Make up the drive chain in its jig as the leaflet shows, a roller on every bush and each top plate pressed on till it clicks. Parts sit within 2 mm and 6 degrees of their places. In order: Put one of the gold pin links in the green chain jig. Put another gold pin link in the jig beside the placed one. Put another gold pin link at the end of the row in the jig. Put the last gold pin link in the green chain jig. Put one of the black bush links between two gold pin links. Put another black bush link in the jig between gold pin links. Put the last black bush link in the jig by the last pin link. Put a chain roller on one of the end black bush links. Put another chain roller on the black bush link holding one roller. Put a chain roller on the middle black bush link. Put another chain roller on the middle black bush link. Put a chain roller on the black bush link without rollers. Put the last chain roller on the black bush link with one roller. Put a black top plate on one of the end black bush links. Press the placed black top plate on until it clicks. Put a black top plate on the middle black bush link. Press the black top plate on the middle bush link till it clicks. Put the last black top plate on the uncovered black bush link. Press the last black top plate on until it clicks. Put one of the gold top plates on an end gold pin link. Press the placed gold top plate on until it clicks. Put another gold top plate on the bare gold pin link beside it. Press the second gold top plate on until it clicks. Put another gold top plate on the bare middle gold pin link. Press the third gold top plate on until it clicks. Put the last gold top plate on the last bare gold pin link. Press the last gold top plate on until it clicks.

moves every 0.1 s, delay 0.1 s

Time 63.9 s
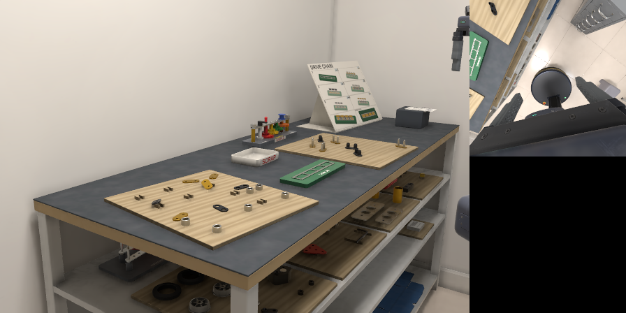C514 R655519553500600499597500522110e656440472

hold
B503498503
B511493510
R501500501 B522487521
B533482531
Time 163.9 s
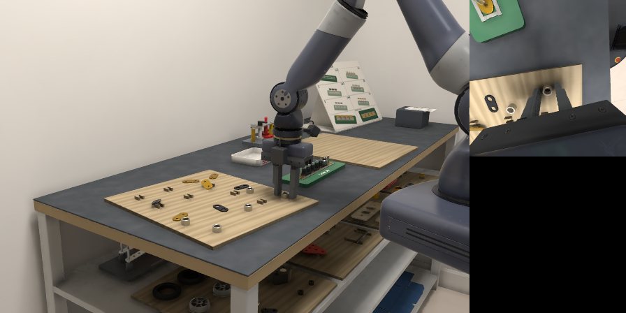C514 R533590513500600500581500442030e569458493

R501499500500500500470
hold
hold
hold
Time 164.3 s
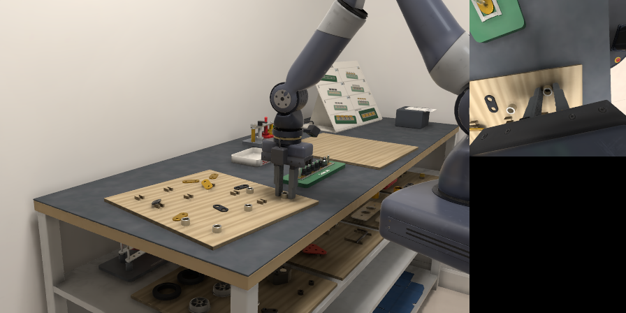C514 R533590513500600500581500442019e569458493

hold
hold
R501493500
R502484501
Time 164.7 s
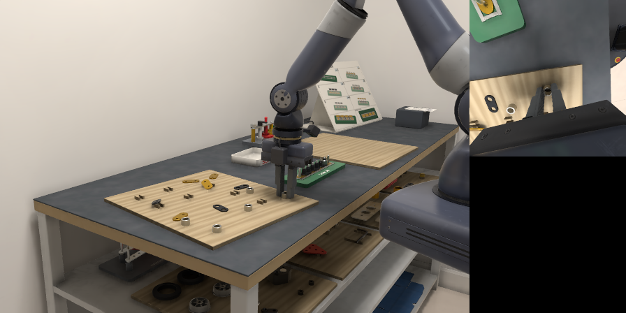C514 R533589513500600500581500442017e570457493

R504475506
R508471513
R516477527
R523485539
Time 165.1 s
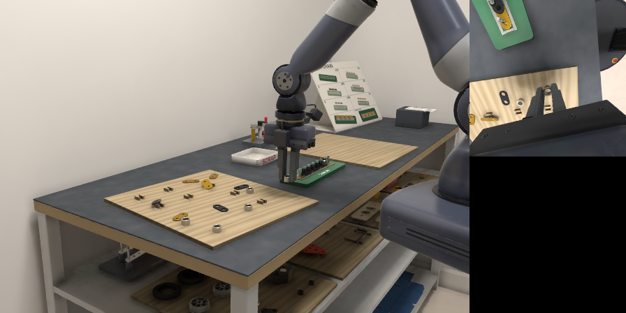C514 R535579517500600500581500442017e576453492

R526493546
R526497547
R527499547
R527500547
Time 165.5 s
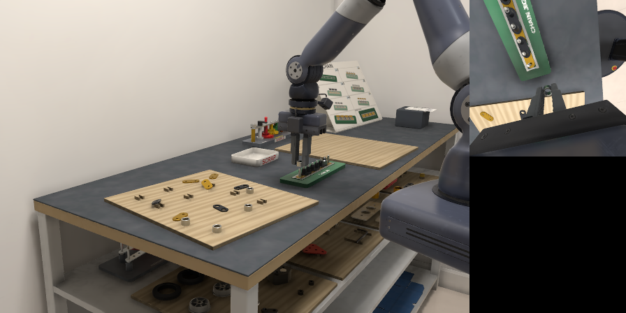C514 R546576540500600499581500442017e584453502

R527500547501500499500
R527500547
R526500546
R525501545
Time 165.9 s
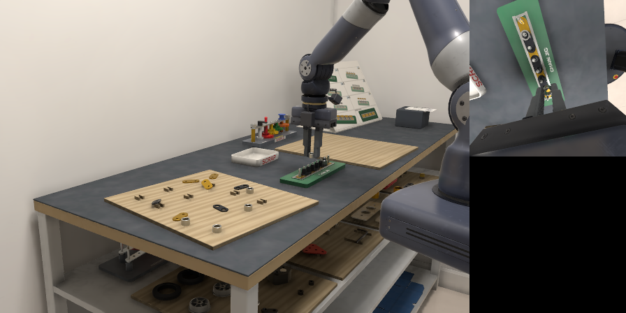C514 R555576558500600499581499442017e587456510

R522504537500500499500
R517506529
R510508517
R505508507
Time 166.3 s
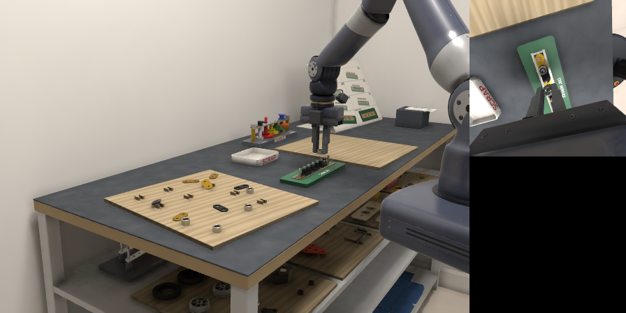C514 R563579574501600499581498442017e591461520

R501505501
hold
hold
hold
hold
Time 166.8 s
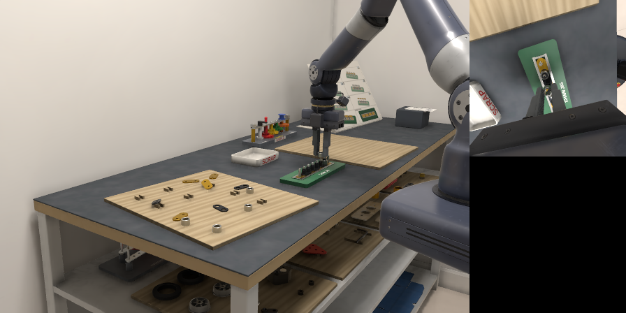C514 R563581575501600499581499442017e591463522

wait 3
R501501499
R501503499
R501505499
R501505499
R501505499
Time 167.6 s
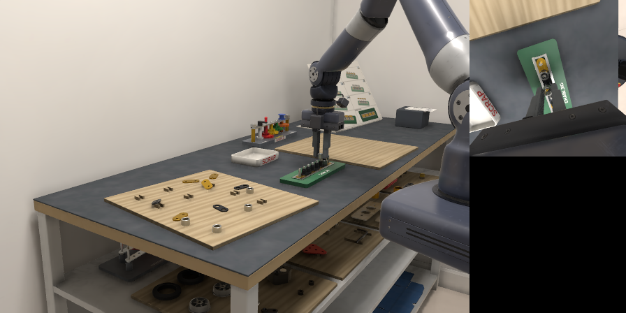C514 R564582575501600499581499442017e590464523

R501505499
R501505499
R501505500
R500505500
